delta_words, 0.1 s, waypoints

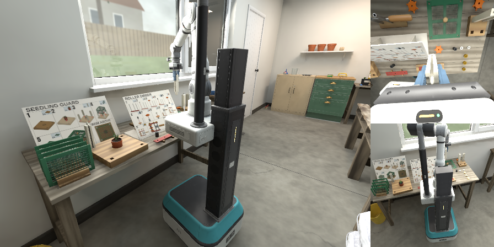R -72 137 1398, 0 100 1, 62 -1 78, 26. Base. Camera 1209, 0 35 94, 100 0 0

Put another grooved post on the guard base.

R left 52 up 4 near 83 cw 1 close 8 B500500500
